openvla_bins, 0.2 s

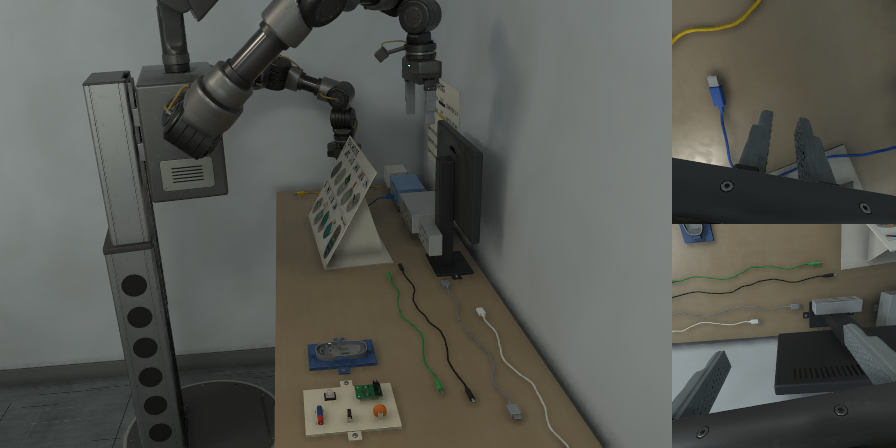R 186 -246 1434, 4 93 36, -23 -35 91, 110. L 32 -162 2229, 4 93 36, 85 16 -51, 23. Base. Camera 755, -4 -93 -37

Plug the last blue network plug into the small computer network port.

128 128 128 128 128 128 255 128 128 128 128 128 128 53 101 128 133
